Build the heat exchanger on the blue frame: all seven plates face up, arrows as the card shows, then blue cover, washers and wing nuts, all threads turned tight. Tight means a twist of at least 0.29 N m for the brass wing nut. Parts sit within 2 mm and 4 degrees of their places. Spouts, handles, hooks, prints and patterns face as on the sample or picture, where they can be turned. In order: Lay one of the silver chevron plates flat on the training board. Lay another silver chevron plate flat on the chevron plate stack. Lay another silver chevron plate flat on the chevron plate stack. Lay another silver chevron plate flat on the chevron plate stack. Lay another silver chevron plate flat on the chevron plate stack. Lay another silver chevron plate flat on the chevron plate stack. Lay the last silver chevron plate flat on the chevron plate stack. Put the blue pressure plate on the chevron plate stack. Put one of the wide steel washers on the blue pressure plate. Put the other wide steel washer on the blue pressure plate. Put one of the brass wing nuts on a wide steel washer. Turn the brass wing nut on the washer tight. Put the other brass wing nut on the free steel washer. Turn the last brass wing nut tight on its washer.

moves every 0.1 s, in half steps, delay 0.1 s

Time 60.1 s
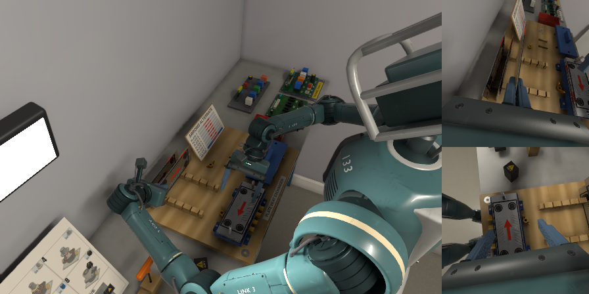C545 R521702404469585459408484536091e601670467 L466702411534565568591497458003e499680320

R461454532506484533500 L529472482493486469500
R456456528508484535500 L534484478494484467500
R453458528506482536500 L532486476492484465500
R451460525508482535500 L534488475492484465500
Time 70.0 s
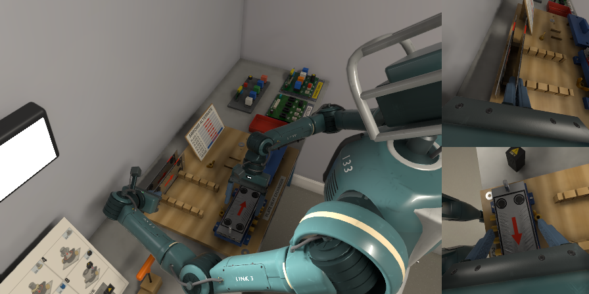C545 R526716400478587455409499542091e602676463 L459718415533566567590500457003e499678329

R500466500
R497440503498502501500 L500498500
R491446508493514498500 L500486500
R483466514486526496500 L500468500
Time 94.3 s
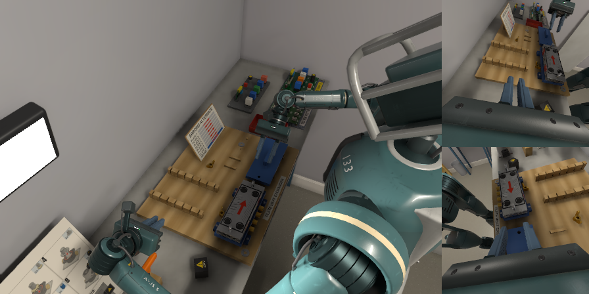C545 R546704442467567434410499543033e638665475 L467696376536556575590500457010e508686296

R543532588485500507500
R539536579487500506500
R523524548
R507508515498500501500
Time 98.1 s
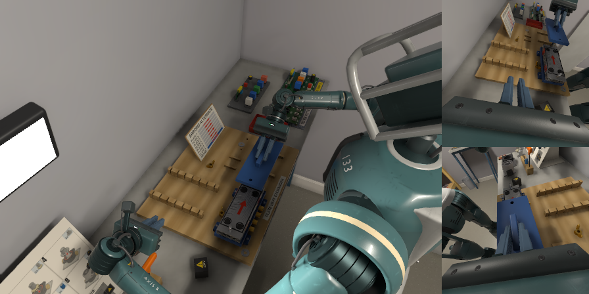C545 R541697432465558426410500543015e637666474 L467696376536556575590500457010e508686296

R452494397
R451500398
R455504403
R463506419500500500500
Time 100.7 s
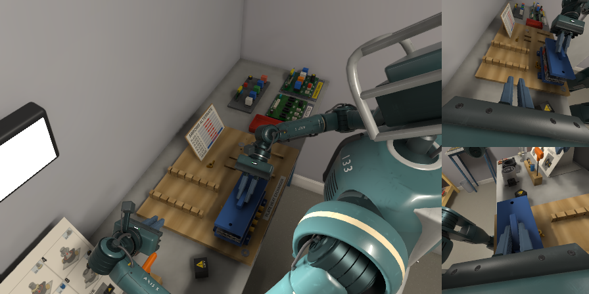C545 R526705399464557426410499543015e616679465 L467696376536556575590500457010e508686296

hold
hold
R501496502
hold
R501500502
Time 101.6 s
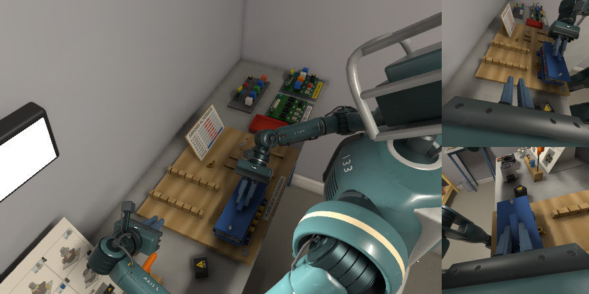C545 R526710399464557426410500543015e617680464 L467696376536556575590500457010e508686296

hold
hold
hold
hold
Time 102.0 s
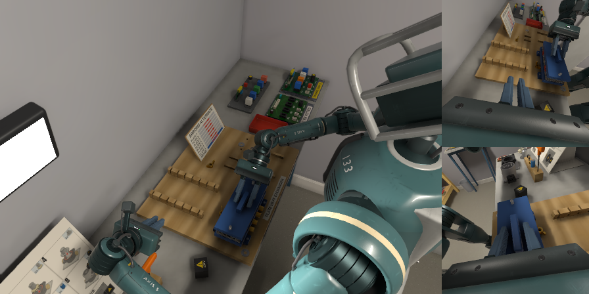C545 R526710399464557426410500543033e617680464 L467696376536556575590500457010e508686296

hold
R500486500
R498458501
R504446517500502500500
R512456550500508500500
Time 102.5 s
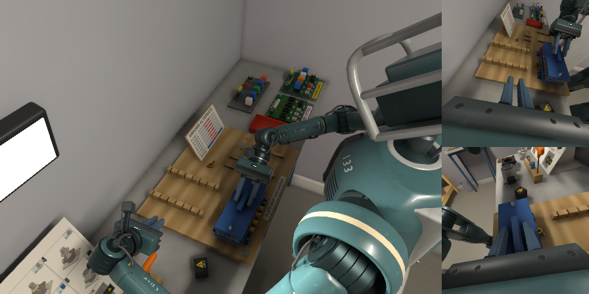C545 R526706399464557426410500543033e616679465 L467696376536556575590500457010e508686296

R517478579500512500503
R516500595500514500500
R510518605500514500500
R507528607500514500500
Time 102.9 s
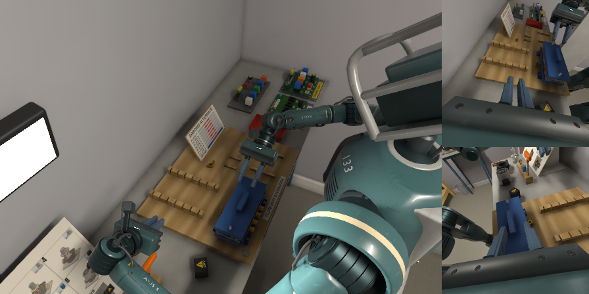C545 R529700414458557429414499550036e625674470 L467696376536556575590500457010e508686296

R507532607500514500500
R507532607500514500500
R507532610502514499500
R507534610502514499500
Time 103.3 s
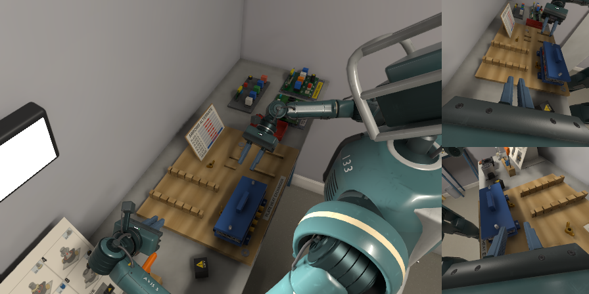C545 R530707438451557434419499559036e633672471 L467696376536556575590500457010e508686296

R507532607501514502500
R507532607501514502500
R507532607502516499500
R507532607502516499500
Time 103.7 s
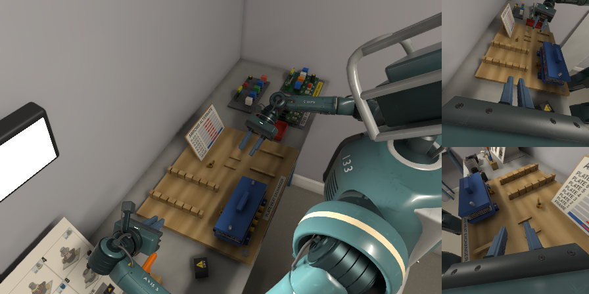C545 R532714461444557440426499567036e634671471 L467696376536556575590500457010e508686296

R507534597500514500500
R506536583500512500500
R503528557500510500500
R502514524
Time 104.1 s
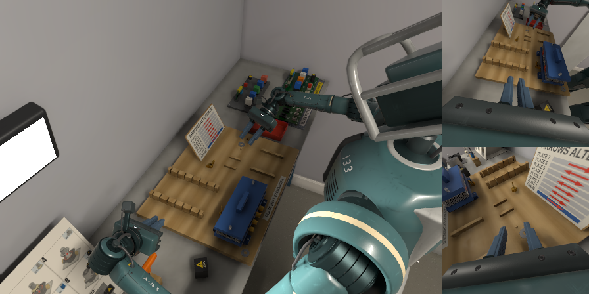C545 R534721483439557446433499575036e628672471 L467696376535556575590500457010e508686296

R501504504
hold
R500500500502500499500
hold
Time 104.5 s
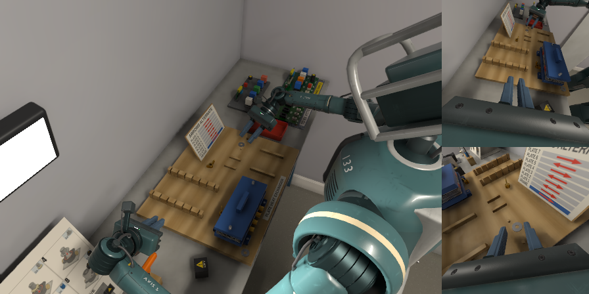C545 R534723486437557447435499576036e626672471 L467696376536556575590500457010e508686296

hold
R489508493
R479518486
R477518485
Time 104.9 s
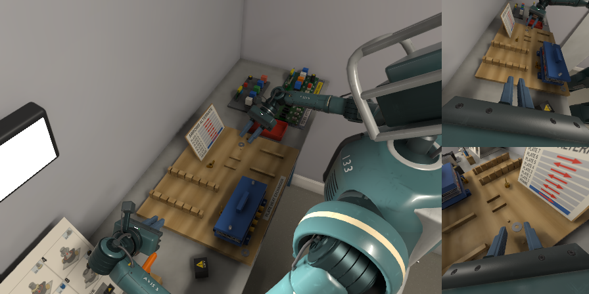C545 R533724485438558447435499576036e626672471 L467696376536556575590500457010e508686296

R485512491
R493508495
R499506498
hold
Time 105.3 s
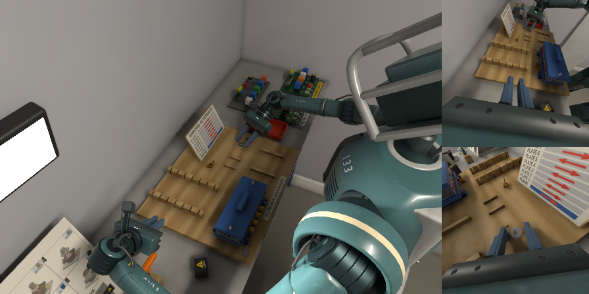C545 R530727483437557447435499576036e623674470 L467696376536556575590500457010e508686296

R503506500
R503506500502500499464
hold
L500500500
hold
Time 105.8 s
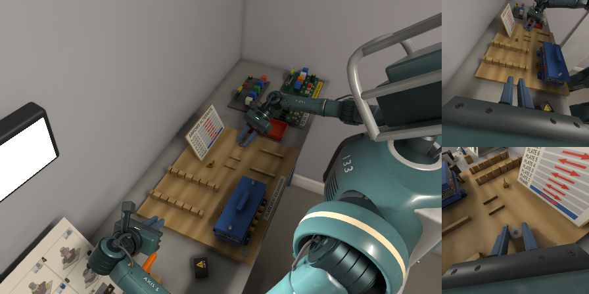C545 R530727483437557447435499576025e623674470 L467696376536556575590500457010e508686296

hold
hold
R503486485
R507466464
R511454437
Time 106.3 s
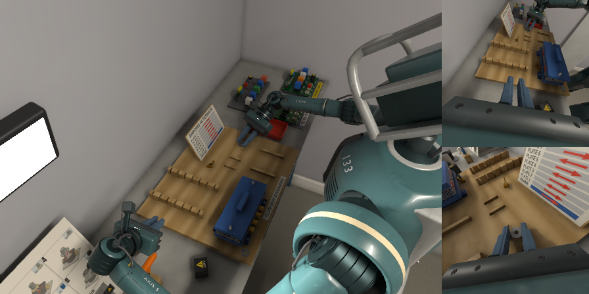C545 R530726482438558447435499576024e625674470 L467696376536556575590500457010e508686296

R516454415
R517456404
R518458398
R518458395
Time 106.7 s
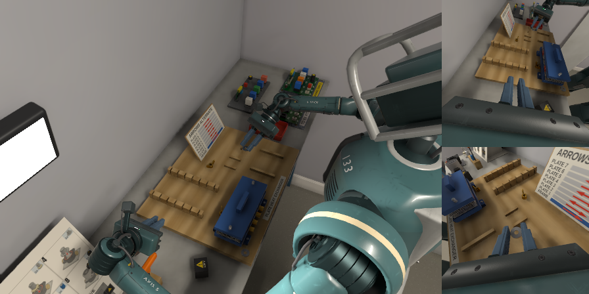C545 R533716465437558448435499576024e638671471 L467696376536556575590500457010e508686296

R518456395
R516456396
R515460398
R510470404498500501500
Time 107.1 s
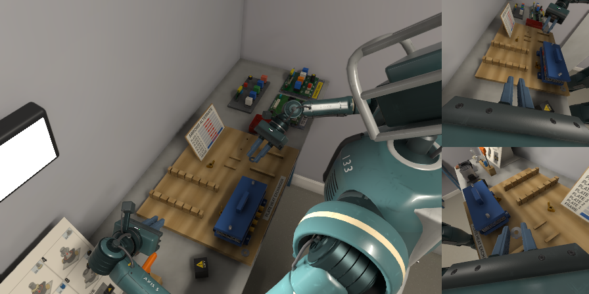C545 R537707443437558448435499576023e646666472 L467696376536556575590500457010e508686296

R502482416
R490506434
R479524452
R483522473
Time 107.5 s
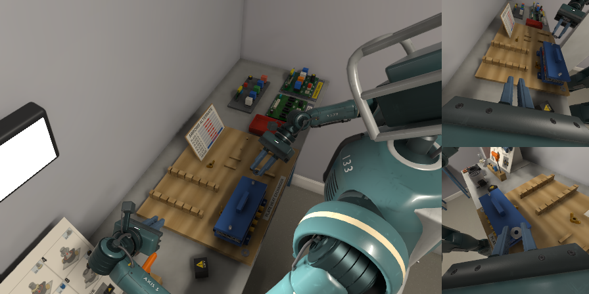C545 R537703424437557448435499576023e645668471 L467696376536556575590500457010e508686296

hold
hold
hold
hold
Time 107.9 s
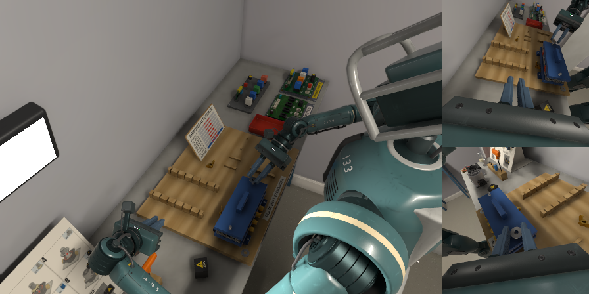C545 R535706421437557448435499576023e642671470 L467696376536556575590500457010e508686296

R501504502
R503508500502500499500
R503512500
R500514500
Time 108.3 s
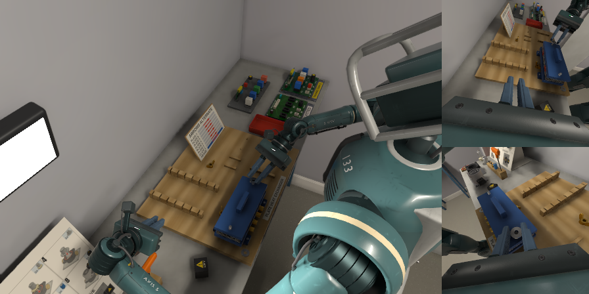C545 R535707421437558448435499576023e642671470 L467696376536556575590500457010e508686296

R500516500
R500516500
R500512500
hold
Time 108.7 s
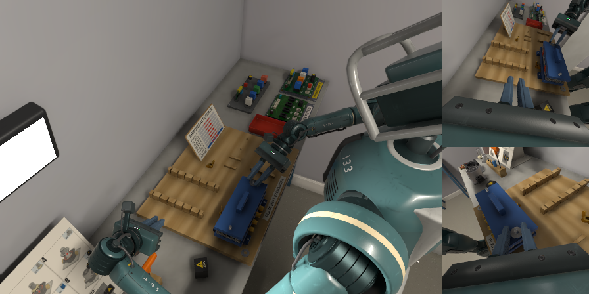C545 R535710421437558448435499576024e642672469 L467696376536556575590500457010e508686296

hold
R500504500500500500511
hold
hold
hold
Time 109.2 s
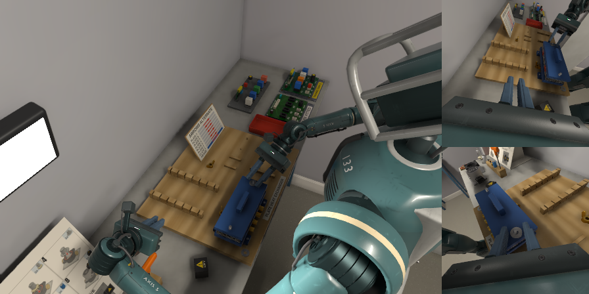C545 R535710421437557448435499576035e642672469 L467696376536556575590500457010e508686296

R503486500
R501454502
R498444501e495476517
R499468498
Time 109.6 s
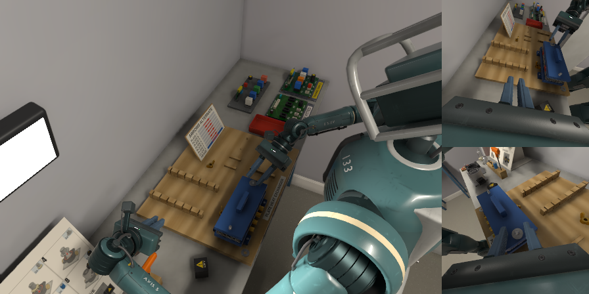C545 R536706421437558448435499576035e643671470 L467696376536556575590500457010e508686296

hold
hold
hold
Le491484482
Le481466461
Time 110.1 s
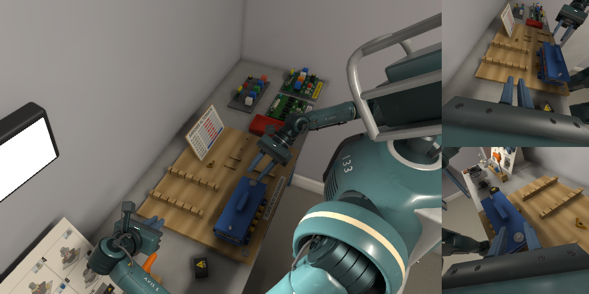C545 R535702421437558448435499576035e642669472 L467696376536556575590500457010e508686296

Le477456452
L500500500e476452458
Le477450462
Le478450466
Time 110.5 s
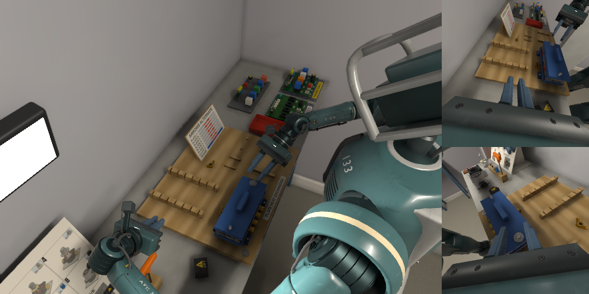C545 R535702421437558448435499576035e642669472 L467696376536556575590500457010e504678287

Le479452471
Le480452478
Le481452482
Le484460487
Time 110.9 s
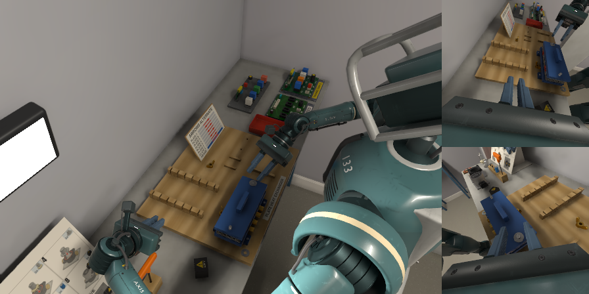C545 R535702421437558448435499576035e642669472 L467696376536556575590500457010e499667281

hold
hold
hold
L512498498498508504500
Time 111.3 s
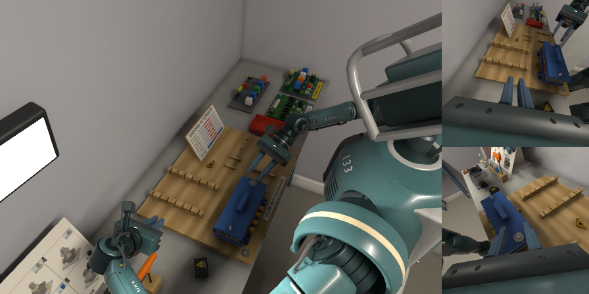C545 R535702421437558448435499576035e642669472 L467696376536556575590500457010e498662279

L523498497496518508526
L540502496497526513500
L553508496497532515500
L560510495495534517500
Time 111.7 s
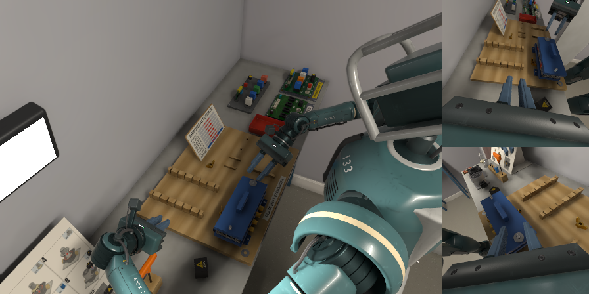C545 R535702421437558448435499576035e642669472 L472696375541559569585504447019e497662279

L560510495497536518500
L560510495497536518500
L559510493495534517500
L559510493495534517500
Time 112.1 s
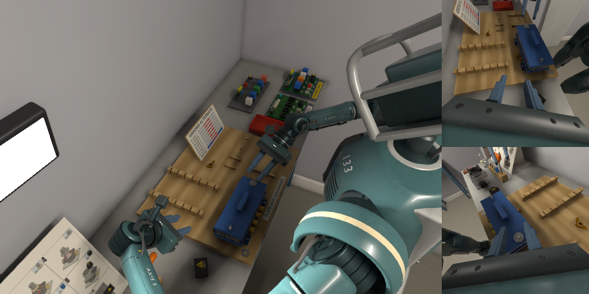C545 R535702421437558448435499576035e642669472 L485698374549567556567513427036e497661279

L559510493495536517500
L559512493495536517500
L557512495497534518500
L557510495497534518500
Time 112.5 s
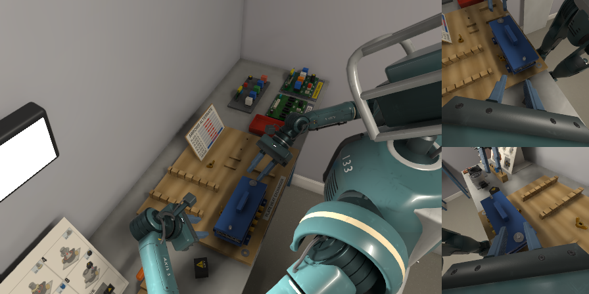C545 R535702421437558448435499576035e642669472 L498700373552575540543517411036e496662281

L557510495495536517500
L556510493495536517500
L556510493495534517500
L556510493495534517500
